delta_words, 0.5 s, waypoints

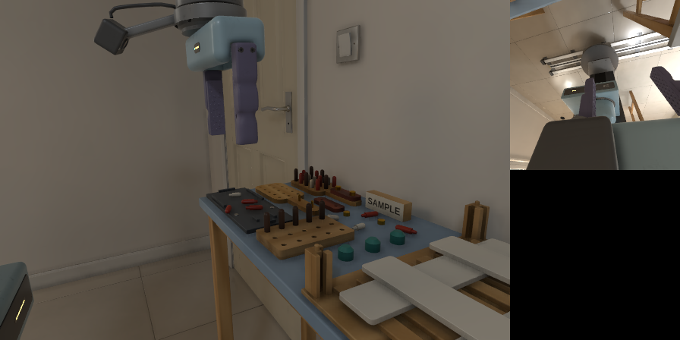R -39 28 337, 0 100 0, 40 0 -92, 72. Base. Camera 278, -1 23 97, 100 4 0

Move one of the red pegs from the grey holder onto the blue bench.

B499525500
